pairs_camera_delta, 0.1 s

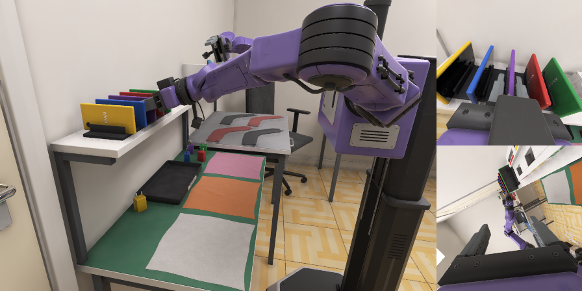R -20 -342 1025, -29 55 -78, 30 83 47, 85. L -208 -101 710, -92 23 30, 21 -34 92, 24. Base. Camera 1254, 2 -94 -35

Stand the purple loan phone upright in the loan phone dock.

R: position x=+0 y=+0 z=+0 | L: position x=+0 y=+0 z=+0 grip=-23 | base forward=+0 left=+0 turn_left=+0.0
